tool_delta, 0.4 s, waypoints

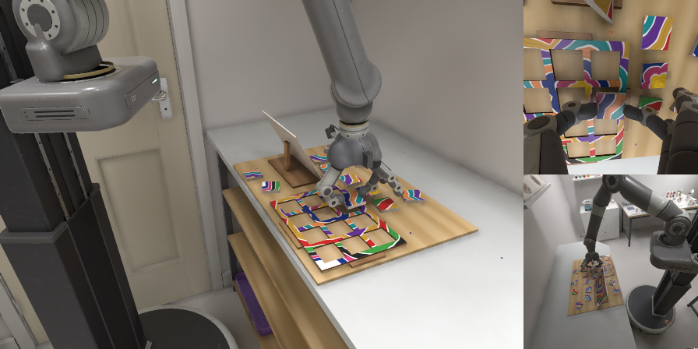R 193 464 712, 7 99 8, 94 -10 33, 39, tips 0 -33 158, 30 108 169, 0 30 160, -30 108 169. Base. Camera 1369, -2 48 88, 100 4 0

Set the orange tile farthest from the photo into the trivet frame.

R504493509501501497485t500502499i500500500m500497499r500500500 B500500500
